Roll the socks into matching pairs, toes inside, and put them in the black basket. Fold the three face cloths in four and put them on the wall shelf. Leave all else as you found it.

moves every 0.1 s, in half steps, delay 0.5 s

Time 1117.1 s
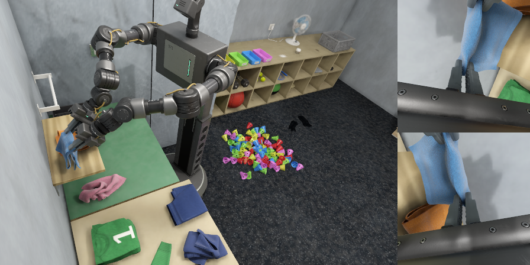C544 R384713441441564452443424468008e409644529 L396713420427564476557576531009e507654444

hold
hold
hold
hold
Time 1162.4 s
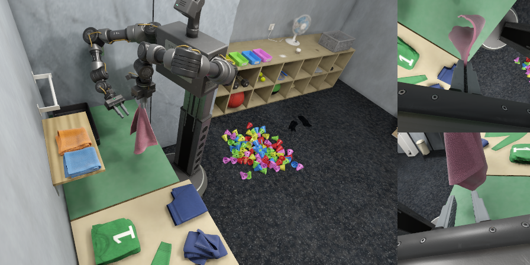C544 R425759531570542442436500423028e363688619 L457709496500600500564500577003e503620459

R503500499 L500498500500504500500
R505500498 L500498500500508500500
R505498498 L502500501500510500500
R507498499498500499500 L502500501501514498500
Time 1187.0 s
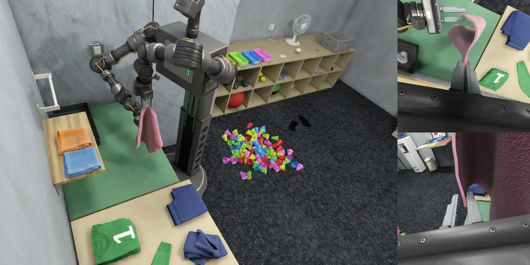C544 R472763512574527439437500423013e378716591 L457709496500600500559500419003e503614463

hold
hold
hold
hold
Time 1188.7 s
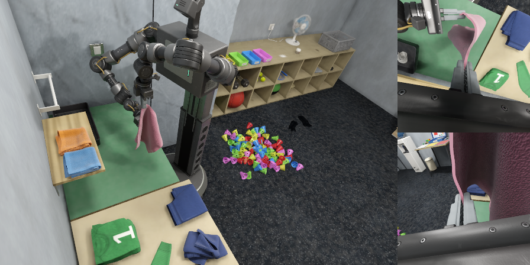C544 R472763511574527439437500423002e378716591 L457709496500600500559500419003e503614463

R488498512507502508500 L511502492500478500500
R485500513509504509500 L511502490500474500500
R485498513509504509500 L511504490500472500500
R483498512508504511500 L511504490500468500500
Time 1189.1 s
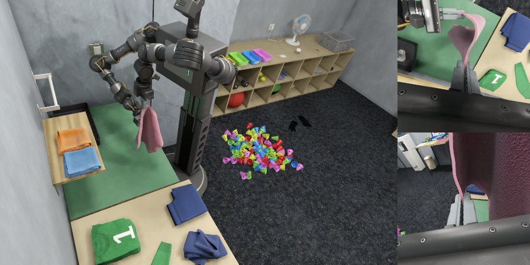C544 R471763512574529439437500423002e377715591 L458709495500600500563500422003e504614462

R480498515510504511500 L512504488500468500500
R480500515510504511500 L512506488500468500500
R482498516510504511500 L513506491500468500500
R481498513510504511500 L513506491500468500500e511500492
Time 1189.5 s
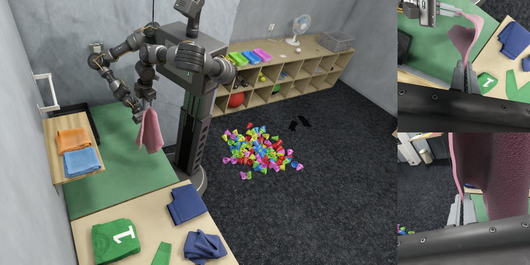C544 R469763514571536439435500424002e375712593 L460709494500600500574500433003e505615460

R481498513510504511500 L512504493500472500500
R482496511510502511500 L512506493500474500500
R483496512510500511500e486468487 L512508493500474500500
R482494511512500512500e485464484 L513508491500474500500
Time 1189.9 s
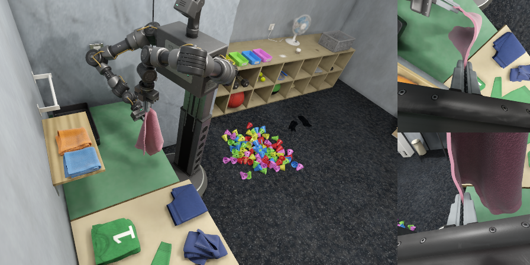C544 R465763517566546440433500426002e372708594 L462711492500600500587500451003e508617458

R481496513512500512500e487464485 L513510491500476500500
R479492512512500512500 L516512490500476500500
R478492514512500512500 L515512492500476500500
R476490513512502512500 L515512492500476500500
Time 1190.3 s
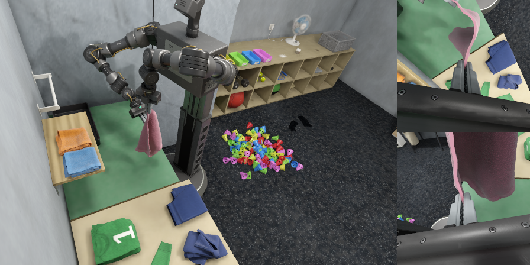C544 R461762520561555443432500427002e370704594 L464712490500600500595500469003e509617456

R476490513512500512500 L514514493500476500500
R476488513514500513500 L516516494500476500500
R477488511514500513500 L516516494500476500500
R477488511515500516500 L516516494500474500500
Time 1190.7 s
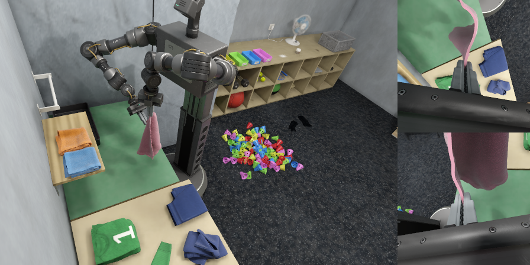C544 R457761522556564447432500427002e367696591 L467714488500600500599500485003e511619454

R475488511515500516500 L516518494500474500500
R473486510515500516500 L515518496500476500500
R475486511515502516500 L512518497500476500500
R477484511515500516500 L510518498500476500500
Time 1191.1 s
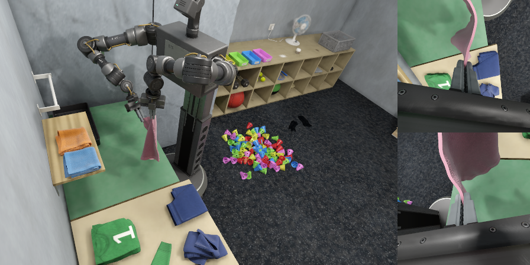C544 R452759525550573453432500427002e365688588 L470717487500600500600500502003e513621451

R478484510515500516500 L511520501500476500500
R479484508515500516500e514436451 L510522502500474500500
R479482508517500517500 L509524504500472500500
R476478509519500520500 L509526504500470500500e492512498
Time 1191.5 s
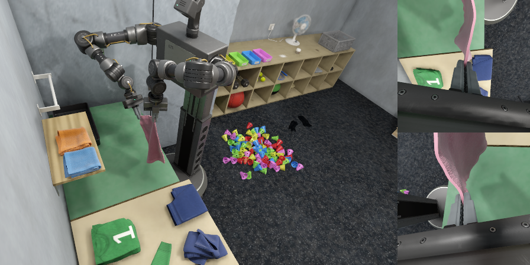C544 R447756527542582461432500427002e365678582 L473721486500600500598500518003e514624449

R473474510520500523500 L509530504500470500500
R473472510522500524500 L509532504500470500500
R473472510524500524500 L511534505500468500500
R474472508522502524500 L509532504500470500500
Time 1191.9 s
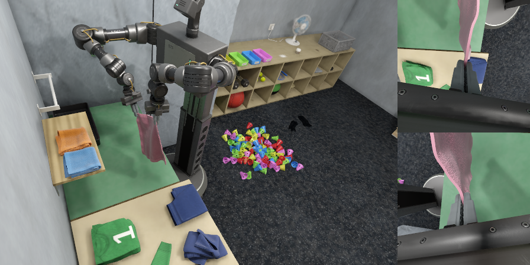C544 R442753529533589469432500427002e366666574 L475725486500600500594500535003e514628447

R475472506520502523500 L509532504500472500500
R480476506518500517500 L507528503500476500500
R484480506515500516500 L505524503500480500500
R487484505510500511500 L504516502500484500500
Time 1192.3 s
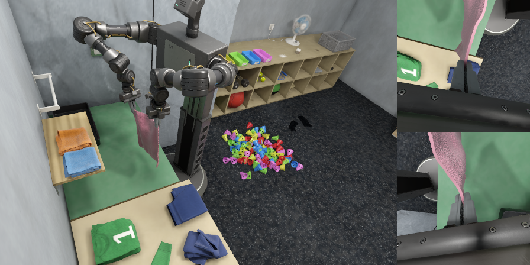C544 R437748531519597482432500427002e373651563 L477731487500600500584500554003e512631447

R492490503507500508500 L502510501500490500500
R496494500
L500502500500498500500
hold
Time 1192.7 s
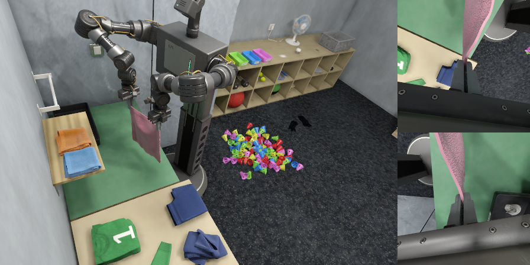C544 R432743532505600496432500427002e381639554 L478737487500600500573500568003e511637446

hold
hold
L502500501
hold
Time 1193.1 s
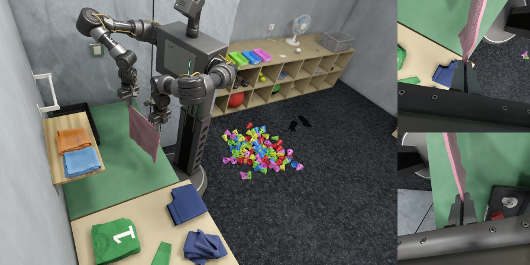C544 R431741532500600500432500427002e385635551 L479739487500600500569500572003e510639445

hold
hold
hold
hold
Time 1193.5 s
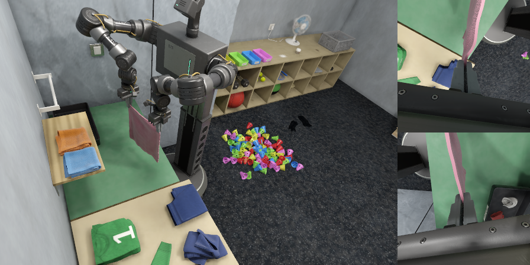C544 R431741532500600500432500427002e385635551 L479739487500600500569500573003e510639445

hold
hold
hold
hold
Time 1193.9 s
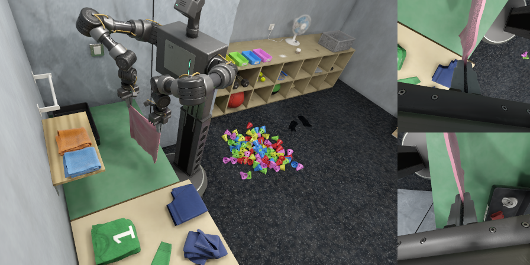C544 R431741532500600500432500427002e385635551 L479739488500600500569500573003e510639445

hold
hold
hold
hold
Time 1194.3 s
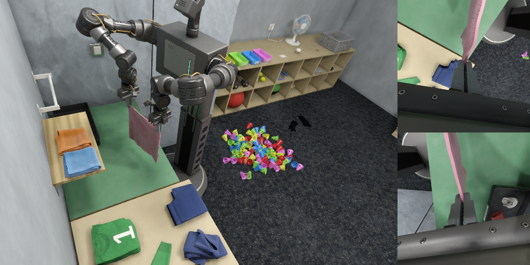C544 R431741532500600500432500427002e385635551 L479739488500600500569500573003e510639445

hold
hold
hold
hold
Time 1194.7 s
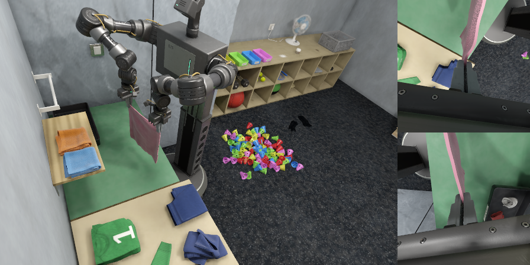C544 R431741532500600500432500427002e385635551 L479739488500600500569500573003e510639445

hold
hold
hold
hold
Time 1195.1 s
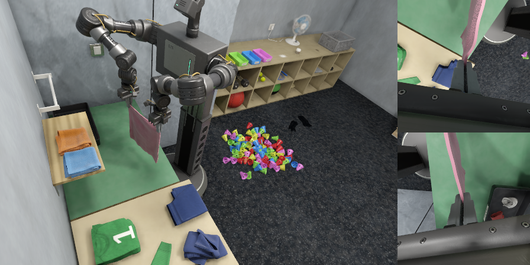C544 R431741532500600500432500427002e385635551 L479739488500600500569500573003e510639445

hold
hold
R507506508 L507506508501498498500
R514512518501500498500e510506489 L515512516504498495500
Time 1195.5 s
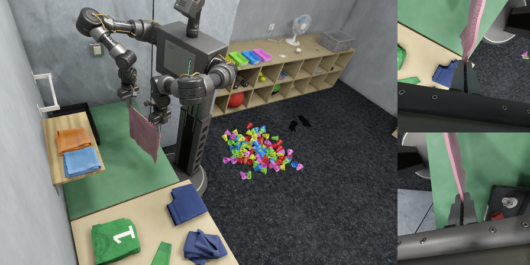C544 R431741532500600500432500427002e385635551 L479739488500600500569500573003e510639445

R526524530504500497500e511518481 L527522528508500493500
R532530535504502497500 L534530536511500490500
R540540543504502497500 L542540542512500488500
R538542542504500495500 L542542542512500488500
R533544538504500495500 L534542536511500490500
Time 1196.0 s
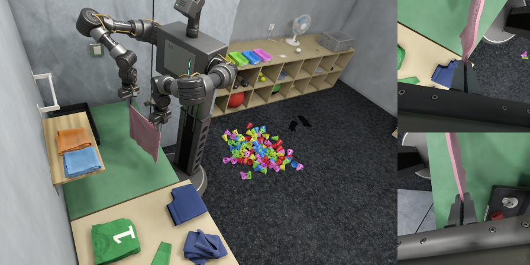C544 R432742533500600500432500427002e385636551 L480740488501600501568499573003e510640445

R524540529504500495500 L525540527508500493500e488540501
R511538514 L512538512504500495500
R496534498500500500500 L501534498
R486532487498500504500 L487532485
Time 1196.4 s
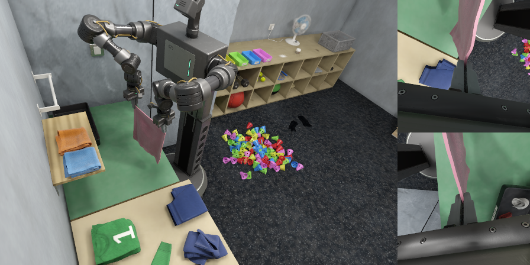C544 R438748541502600502431503427002e388641546 L487746496507599508568489572003e509646444

R480530477496500505500 L482532478
R475530473495500506500 L477530474
R473530472496502505500 L475530473
R471532471496502505500e485532513 L473532472
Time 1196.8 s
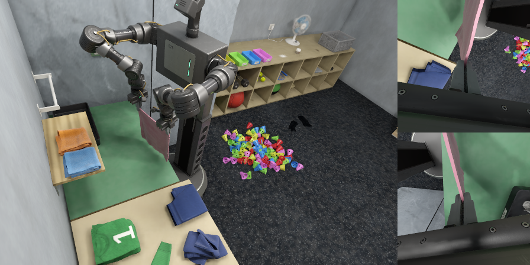C544 R442757545504600504432506427002e389651542 L491754500512599513568483572003e506655444

R472534474496500505500e481544518 L474534475
R472534474496500505500 L473534472497500501500
R471534471496500505500 L473534472
R472536469496500503500 L472536469496500503500
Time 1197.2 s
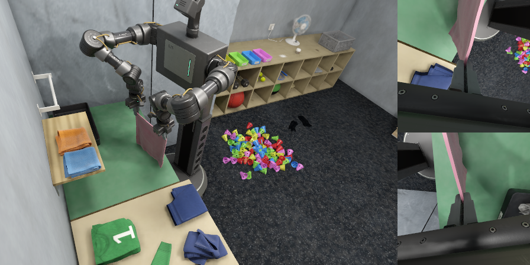C544 R438763541501600501432502427002e388657542 L487761495512598513568483572003e507660443

R471536469496500503500 L472536469
R471536469494502504500 L472536469496500503500
R471536469493500506500e491538514 L471536469496500503500
R469536468493500506500e492544516 L471536469496500505500
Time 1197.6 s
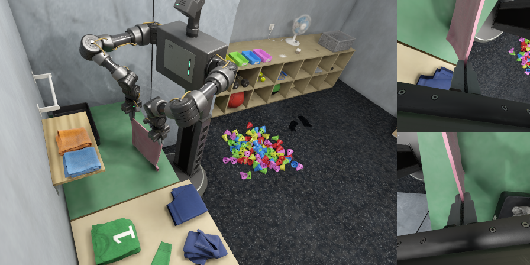C544 R433770535498600499432498427002e385664545 L481768490512599512568483572003e507664443

R469536468496500505500e492542516 L469536468
R467534467495502506500e498530508 L469536468496498503500
R468536465493500506500e503524504 L470538466496498503500
R468536465493500506500 L470536466496500505500
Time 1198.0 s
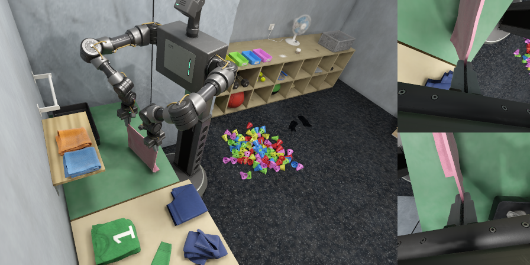C544 R427777529496600496431495427002e383670547 L476775484510599510568486572003e506669444

R468538465493500506500 L468536465496500505500e498536508
R466540464493500506500 L464540463496500505500
R461542460493500506500e502546514 L463544461496500505500
R460546459495500506500e505550513 L460546459493500506500
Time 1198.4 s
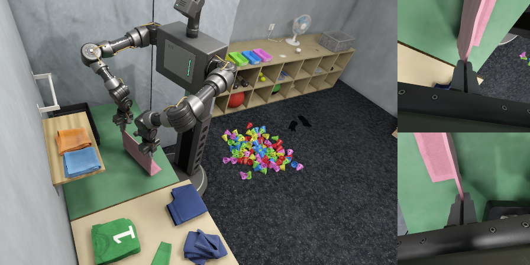C544 R420784522493599493432490428002e382678550 L469783477508599508568489573003e504674446

R458546458493502506500e511542505 L460546459493500506500e486540520
R461542460493500506500 L460542462492500507500e493546519
R468534465493500506500 L470536464492498507500
R479526475495500506500 L477526474492498507500
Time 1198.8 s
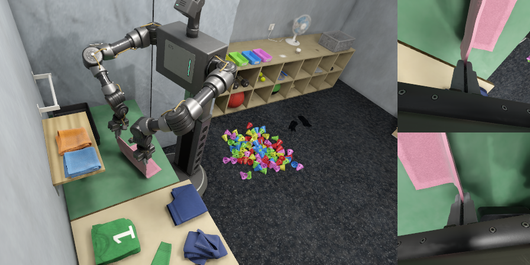C544 R415791516490599489432485428002e383682550 L464789471506600506568492573003e503681448

R487514485495500506500 L485516484492500507500
R500500500496500505500 L498502499491500509500
R511488514496500503500 L512488512489500508500
R525480527496500503500 L526478525489500510500
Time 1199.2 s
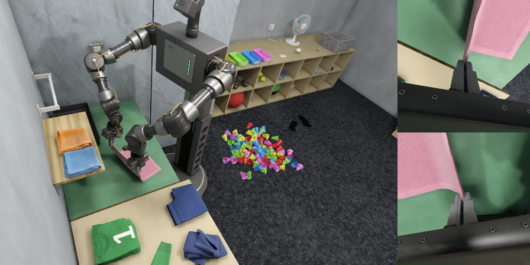C544 R406801507486598485433480429002e384691551 L455799462501600502569498573003e500689452

R533476533496500503500 L533476533489500510500
R536478537496500503500 L538480537490500511500
R535486538496500503500 L535486538491500509500
R535496538496500503500 L535496538489500508500
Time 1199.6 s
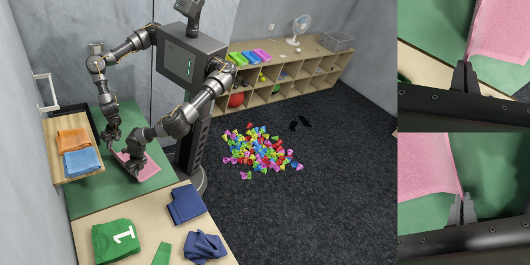C544 R404803504483597482434476429002e386693551 L453802460496600496568505573003e500692453

R537506539496500503500e508514497 L535504538489500510500e512512499
R538512542496500505500e513520495 L539512540489500510500e508520502
R540514543496500505500e513536506 L539514540489500510500e508526506
R538514537496500505500e511548518 L538516537489500510500e507532508
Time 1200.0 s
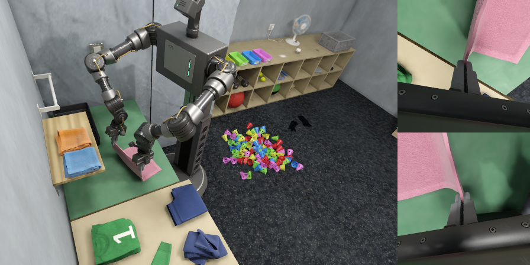C544 R409800510482596480434473430002e384692553 L458798465490599490568514572003e506690448

R532514535496500505500e512546517 L534514536491500509500e515540509
R525514527 L525512527492500507500e519540507
R518510517498500504500 L517510517e517532506
L507506508496500503500e509518504
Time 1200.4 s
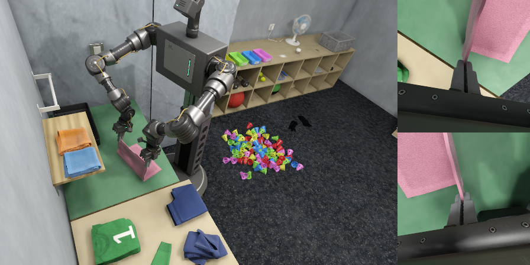C544 R418800519479595477435469431002e385694553 L466799474483597482566525570003e509692447

R503502504
hold
hold
hold
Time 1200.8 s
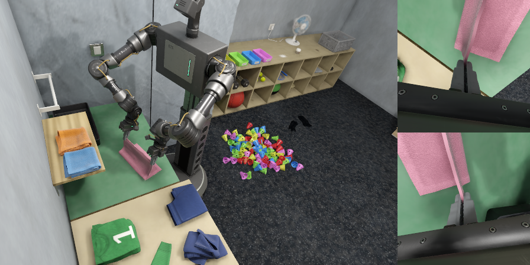C544 R424803525477594475436466431002e387703556 L472801480477594476565533569003e512699449

hold
hold
hold
hold
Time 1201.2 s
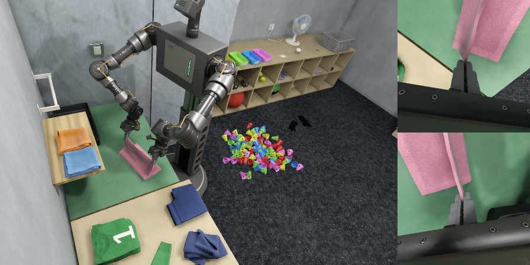C544 R424803526476594475436466431002e388704555 L473802481477594475564534569003e513701449

hold
R503504504497500501500 L504504502497500501500
R508512506496500503500 L507512503
R516522514496500505500 L514524509496500503500
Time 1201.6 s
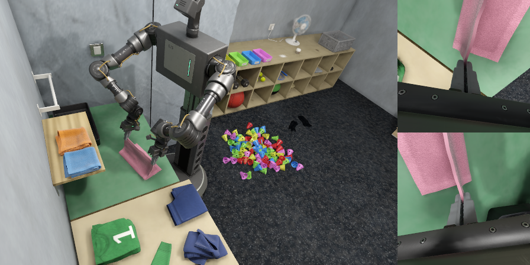C544 R424803526476594475436466431002e388704555 L473802481477594475564534569003e513701449

R521530516493500506500 L515532511496500505500
R524536520492500507500e521548516 L518538513495500506500e526542510
R526538521492500507500e520556527 L518540513495500506500e535546510
R524536520492500507500 L520540514496500505500e533544511
R520532518493500506500 L518536513496500505500e531538510
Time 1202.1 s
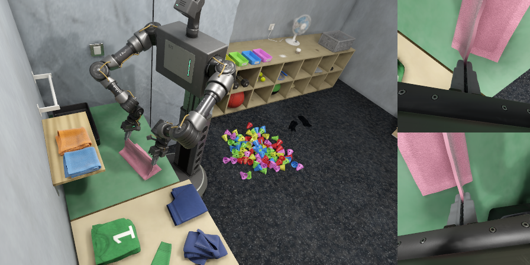C544 R425805527476593474436464432002e388705556 L474803481476594474564535568003e513702450

R517530515496500505500 L516532512e531534510
R516528514496500505500 L516530512496500503500e522528510
R514526513496500505500 L515528509496500503500e517524510
R516526514496500505500 L515528511496500503500e520524509
